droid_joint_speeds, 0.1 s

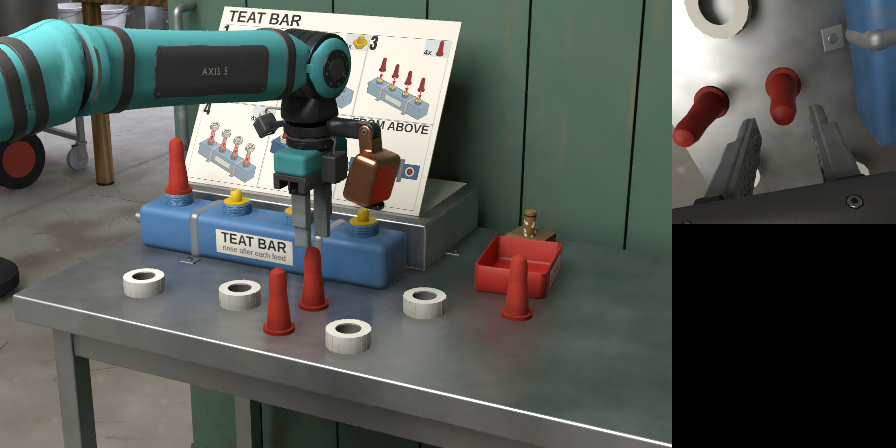R joints 7 -5 103 0 82 80, 600 -65 104, 1 0 -100, 100 6 1, 38. Camera -518 -839 583, 79 52 -32, 55 -84 -1

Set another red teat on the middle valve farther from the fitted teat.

[0.00, 0.04, 0.25, 0.00, -0.29, 0.00, 0.65]
